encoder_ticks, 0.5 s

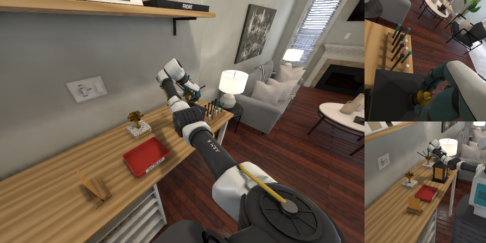R joints 76 17 33 -35 -109 84, 564 -509 258, 0 0 -100, -38 -93 0, 24, tips 15 27 124, 24 66 126, 7 66 125, -10 41 65, -22 39 59. Torso joints 410. Base. Head -37 38. Camera 66 -57 625, 62 -47 -62, -61 -80 0
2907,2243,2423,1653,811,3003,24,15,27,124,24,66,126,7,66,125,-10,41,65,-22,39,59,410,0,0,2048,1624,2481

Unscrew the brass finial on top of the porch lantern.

2763,2279,2725,1760,847,2678,8,17,46,118,22,55,123,5,56,121,-10,41,59,-21,40,55,410,0,0,2048,1624,2481
